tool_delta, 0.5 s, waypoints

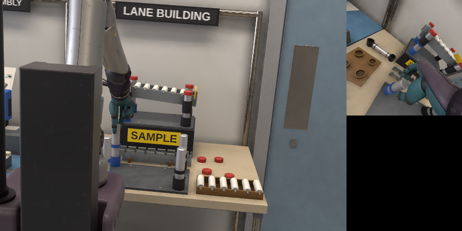R -165 404 1446, -2 100 -1, 7 1 100, 41, tips 15 18 124, 24 74 126, 6 73 125, -10 41 60, -22 40 54. Camera 1408, 2 23 97, 100 -7 0

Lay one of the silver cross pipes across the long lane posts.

R522480464498500500498t500501500i500499500m500500500r500500505l500499504
